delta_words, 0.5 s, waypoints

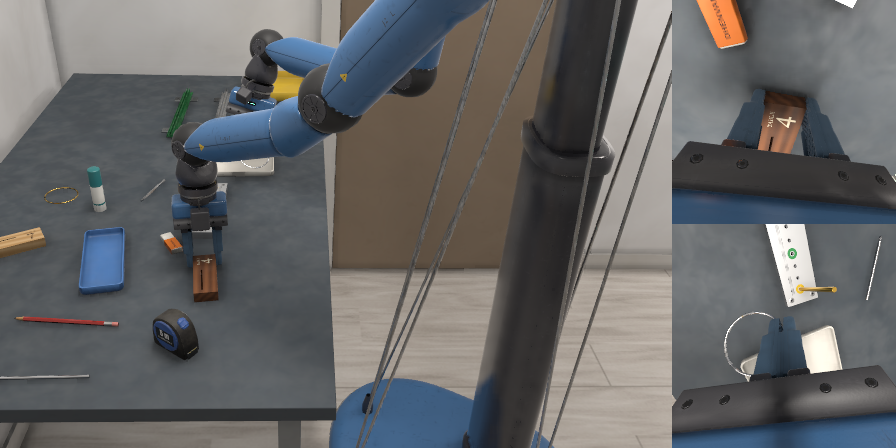R -189 668 1354, -28 94 -19, -96 -27 6, 3. L -222 746 1052, 3 99 -10, 98 -1 19, 41. Base. Camera 1546, 2 53 84, 100 -3 0

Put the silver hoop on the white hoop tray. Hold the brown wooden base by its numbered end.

R left 42 down 20 away 110 tipnear 16 cw 28 tipright 11 close 2 L right 0 tipaway 0 close 10 B500500500
